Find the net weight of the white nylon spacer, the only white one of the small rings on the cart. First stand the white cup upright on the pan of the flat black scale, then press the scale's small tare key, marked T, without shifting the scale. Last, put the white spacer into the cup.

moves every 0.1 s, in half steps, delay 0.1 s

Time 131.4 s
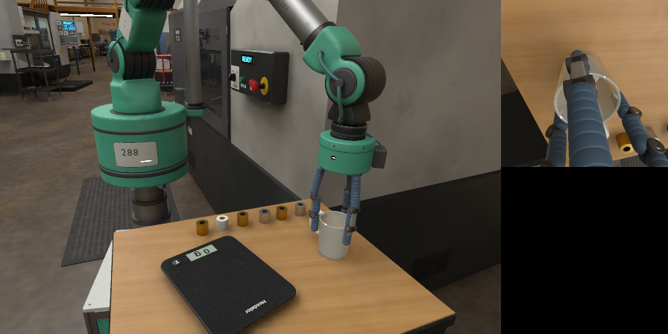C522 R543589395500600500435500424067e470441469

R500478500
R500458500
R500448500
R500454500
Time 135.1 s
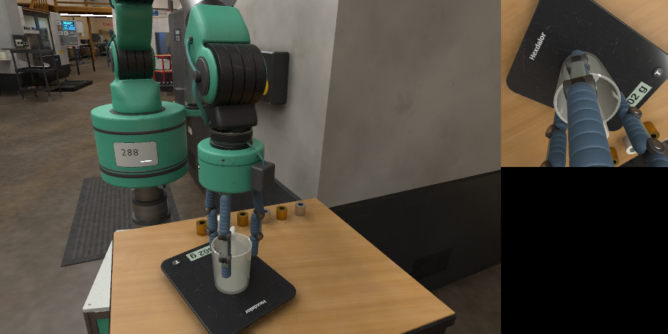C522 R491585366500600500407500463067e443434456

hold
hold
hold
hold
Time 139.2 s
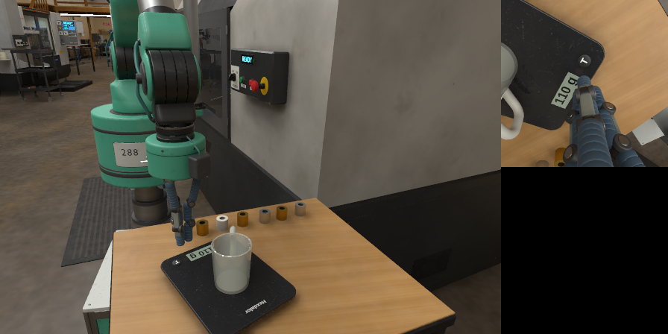C522 R468586387500600499404500472028e431421468

R542474587502530500500
R542484589502530500500
R540492586502528500500
R536500578502524500500
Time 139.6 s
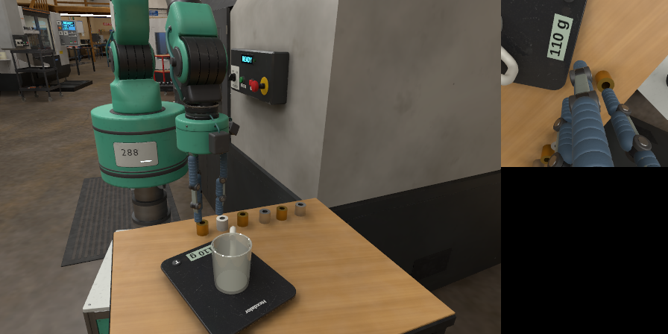C522 R477582405500600499400500494046e434414480

R531506565502520500500
R523508544502514500500
R512506530502508500500
R505502513
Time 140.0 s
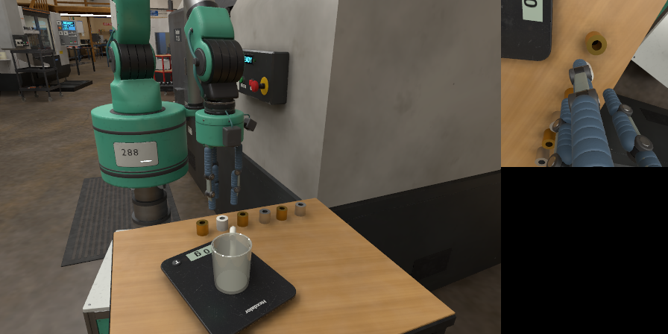C522 R482584416499600500400499505046e436412484

hold
hold
hold
R500506500
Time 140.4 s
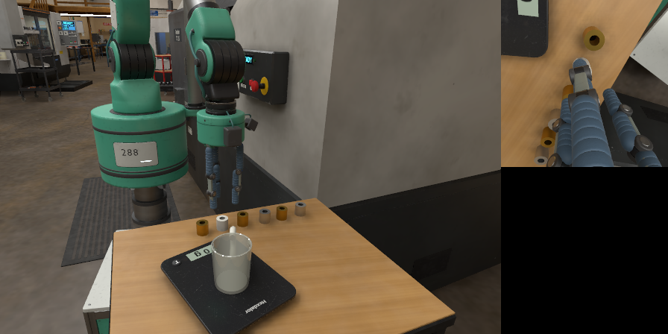C522 R483584416500600500400500505046e436412485

R500516500
R500530498
R502540498
R500542500
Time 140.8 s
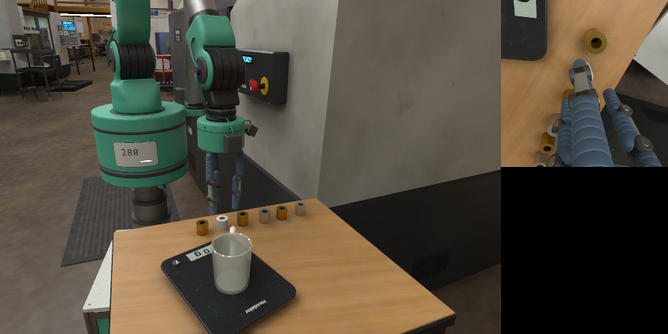C522 R483590416500600500400500505046e438416481

R500536500
R500528500
R500520500
R500510502
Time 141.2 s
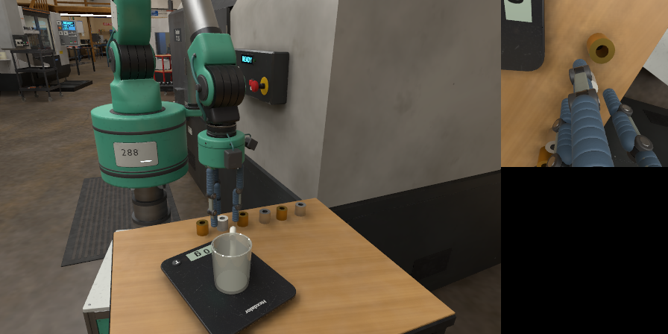C522 R483596416500600500400499505046e440419478

hold
hold
R498498500500502498478
hold
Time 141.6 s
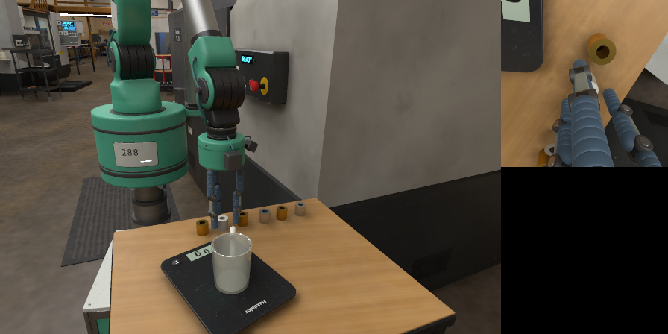C522 R483597416500600500400500506046e440419478

R500500500500500500500
hold
hold
hold
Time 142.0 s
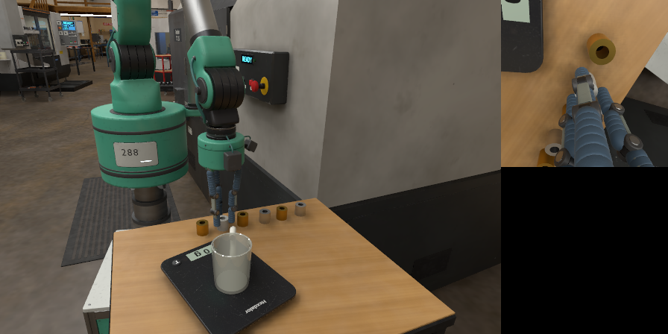C522 R483597416500600500400500506026e440419478

R500500500500500500496
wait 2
R500490500
R500480500
R500464500
R500456500
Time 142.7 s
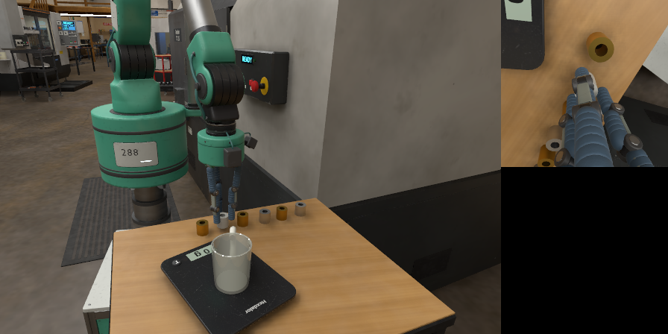C522 R483593416500600500400500506026e439417480

R500460500
R500474500
R500488500
hold
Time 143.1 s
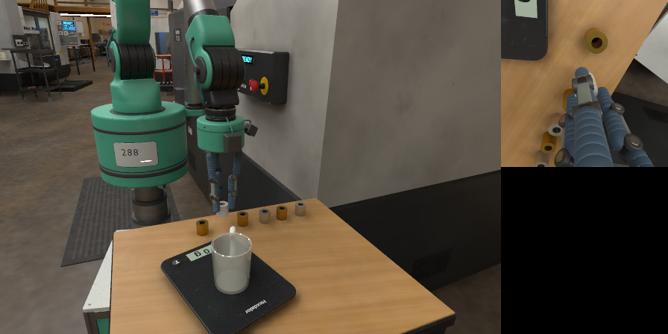C522 R483587416500600500400500506026e437414483

hold
hold
R500490492
R503478483
R506458470
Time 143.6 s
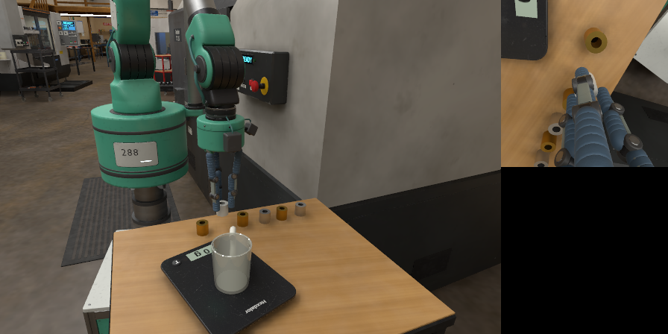C522 R483585415500600500400500506026e436413483

R508444458
R510432439
R511432424500498500500
R515448409
